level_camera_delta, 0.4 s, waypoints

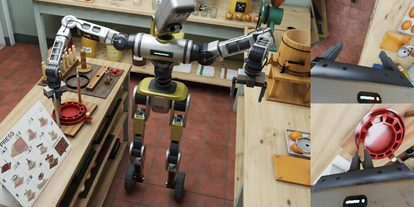R -469 1139 1481, 0 100 0, 74 0 68, 13. L 439 846 1210, 0 100 0, 98 0 -20, 110. Base. Camera 1273, 3 60 80, 100 -5 0

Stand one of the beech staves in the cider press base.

R500501500500500500514 L500500500 B500500500
